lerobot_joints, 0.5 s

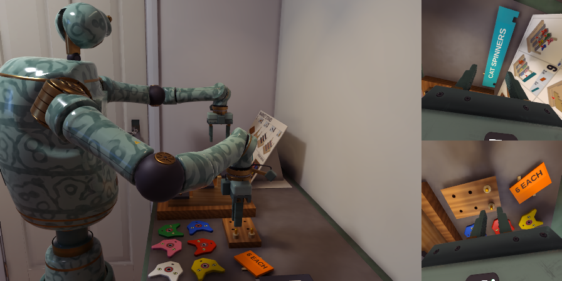R joints 64 48 -66 98 108 -114 90, 472 -273 82, 0 -1 -100, -13 -99 1, 23. L joints 81 38 -69 58 114 -117 -38, 589 348 152, 0 0 -100, 100 -9 0, 63. Torso joints 394. Base. Camera 202 -1038 504, 24 94 -24, 97 -24 2
{"right_j1.pos": 63.6, "right_j2.pos": 48.4, "right_j3.pos": -66.0, "right_j4.pos": 98.3, "right_j5.pos": 107.6, "right_j6.pos": -114.0, "right_j7.pos": 90.4, "right_grip.pos": 21, "left_j1.pos": 81.3, "left_j2.pos": 37.7, "left_j3.pos": -69.2, "left_j4.pos": 58.5, "left_j5.pos": 113.7, "left_j6.pos": -116.9, "left_j7.pos": -37.9, "left_grip.pos": 58, "t1.pos": 393.8, "forward.pos": 0.0, "left.pos": 0.0, "turn_left.pos": 0.0}

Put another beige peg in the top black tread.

{"right_j1.pos": 59.7, "right_j2.pos": 47.4, "right_j3.pos": -65.7, "right_j4.pos": 96.4, "right_j5.pos": 102.2, "right_j6.pos": -109.3, "right_j7.pos": 87.3, "right_grip.pos": 21, "left_j1.pos": 81.3, "left_j2.pos": 37.7, "left_j3.pos": -69.2, "left_j4.pos": 58.5, "left_j5.pos": 113.7, "left_j6.pos": -116.9, "left_j7.pos": -37.9, "left_grip.pos": 58, "t1.pos": 393.8, "forward.pos": -0.1, "left.pos": 0.0, "turn_left.pos": 0.0}
